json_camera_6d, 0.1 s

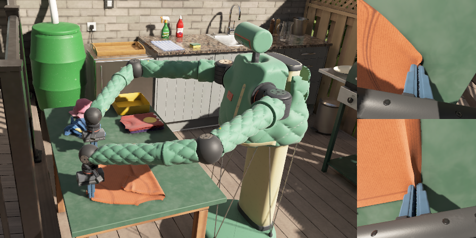R -448 172 1965, -7 90 43, -91 13 -40, 4. L -387 335 1639, -7 89 44, -91 13 -40, 2. Base. Camera 1856, 7 -90 -44
{"right": {"position": [-0.448, 0.172, 1.965], "rotation": [0.415, 0.418, -0.808, -0.907, 0.126, -0.401], "gripper": 0.004}, "left": {"position": [-0.387, 0.335, 1.639], "rotation": [0.412, 0.431, -0.803, -0.909, 0.127, -0.398], "gripper": 0.002}, "base": [0.000, 0.000, 0.000]}

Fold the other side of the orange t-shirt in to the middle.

{"right": {"position": [-0.445, 0.167, 1.963], "rotation": [0.415, 0.420, -0.807, -0.905, 0.098, -0.414], "gripper": 0.001}, "left": {"position": [-0.381, 0.317, 1.631], "rotation": [0.412, 0.424, -0.807, -0.906, 0.100, -0.410], "gripper": 0.002}, "base": [0.000, 0.000, 0.000]}
